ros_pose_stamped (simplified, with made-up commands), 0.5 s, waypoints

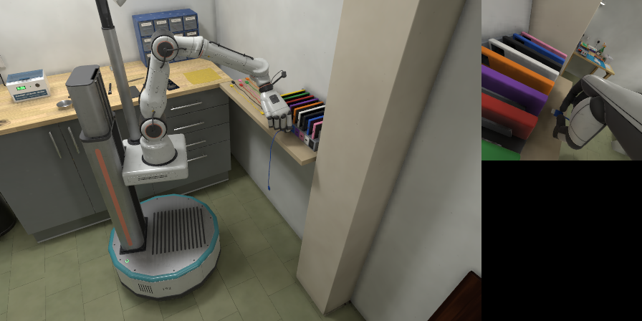R 641 -91 933, 17 1 -99, 22 -98 2, 1, tips 24 50 155, 26 81 157, 9 64 89, -15 61 79, -31 60 73. Base. Camera 232 -1282 1728, 14 78 -61, 98 -18 -1
pose: {position: {x: 0.6411, y: -0.0907, z: 0.9329}, orientation: {x: 0.990, y: 0.110, z: 0.083, w: 0.002}}
gripper: {position: 0.0011}
thumb: {thumb_x: 0.0242, thumb_y: 0.0502, thumb_z: 0.1550}
index: {index_x: 0.0256, index_y: 0.0813, index_z: 0.1571}
middle: {middle_x: 0.0091, middle_y: 0.0639, middle_z: 0.0890}
ring: {ring_x: -0.0147, ring_y: 0.0612, ring_z: 0.0794}
little: {little_x: -0.0314, little_y: 0.0598, little_z: 0.0726}
base: {forward: 0.0000, left: 0.0000, turn_left: 0.000}

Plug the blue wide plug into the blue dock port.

pose: {position: {x: 0.6550, y: -0.0868, z: 0.9283}, orientation: {x: 0.990, y: 0.110, z: 0.083, w: 0.002}}
gripper: {position: 0.0000}
thumb: {thumb_x: 0.0254, thumb_y: 0.0620, thumb_z: 0.1496}
index: {index_x: 0.0281, index_y: 0.0705, index_z: 0.1516}
middle: {middle_x: 0.0092, middle_y: 0.0639, middle_z: 0.0889}
ring: {ring_x: -0.0151, ring_y: 0.0617, ring_z: 0.0790}
little: {little_x: -0.0301, little_y: 0.0589, little_z: 0.0733}
base: {forward: 0.0002, left: -0.0002, turn_left: 0.000}
